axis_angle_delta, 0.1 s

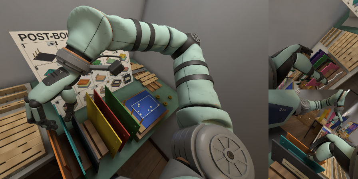R 373 -48 185, -24 12 -96, -4 99 14, 13, tips 13 27 104, 18 52 106, 3 52 105. L 430 270 234, 0 0 -100, -100 0 0, 81, tips 13 10 103, 18 -89 104, 3 -90 105. Base. Head -44 32. Camera 223 -62 412, 41 -59 -69, -66 -72 22

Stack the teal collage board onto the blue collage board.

right position: 0.0 -0.1 -0.3; rotation: 0.16 -0.50 -0.85 0.1; gripper: 1.4; thumb: 0.0 -0.1 0.0; middle: 0.0 0.1 0.0
left position: 0.1 0.0 0.0; rotation: 0.70 0.71 0.00 0.1
base: 0.0 0.0 0.0
